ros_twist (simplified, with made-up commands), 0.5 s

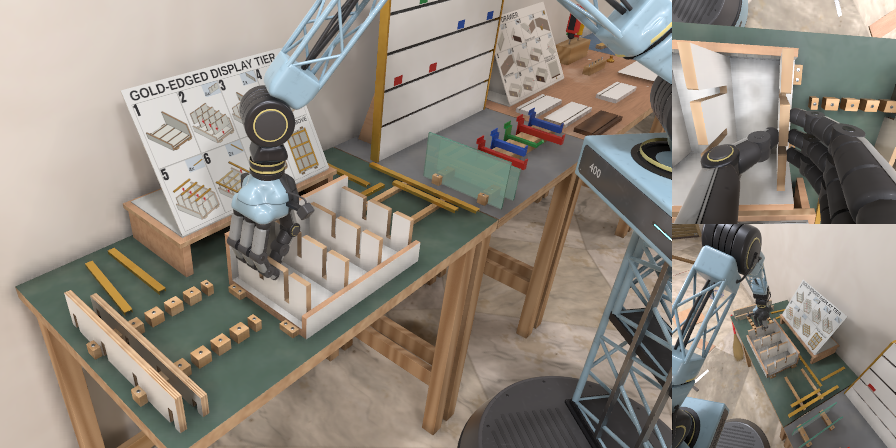R 762 -91 111, 3 4 -100, 79 61 4, 7, tips 0 -17 176, 30 13 179, 0 13 178, -30 13 178. Base. Camera 794 799 768, -15 -82 -55, -99 15 3

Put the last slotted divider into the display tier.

twist: {linear: {x: 0.000, y: 0.000, z: 0.003}, angular: {x: 0.00, y: 0.00, z: 0.00}}
gripper: {position: 0.014}
thumb: {thumb_x: 0.000, thumb_y: -0.020, thumb_z: 0.005}
index: {index_x: 0.000, index_y: 0.016, index_z: 0.003}
middle: {middle_x: 0.000, middle_y: 0.015, middle_z: 0.003}
ring: {ring_x: 0.000, ring_y: 0.015, ring_z: 0.003}
cmd_vel: {linear: {x: 0.000, y: 0.000}, angular: {z: 0.000}}
